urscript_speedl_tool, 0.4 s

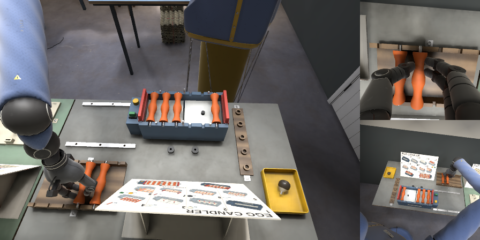R -362 699 175, -1 98 -20, -100 0 4, 19, tips 0 -22 176, 15 19 178, -15 20 178. Base. Camera 1570, -2 83 56, 100 2 0

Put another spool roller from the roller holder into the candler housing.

speedl(in_tool([-0.035, -0.033, -0.182, 0.00, 0.00, 0.00]), a=5)
rq_move(248)
set_thumb([0.000, 0.000, 0.000])
set_index([0.000, 0.000, 0.000])
set_middle([0.000, 0.000, 0.000])
set_base([0.000, 0.000, 0.000])
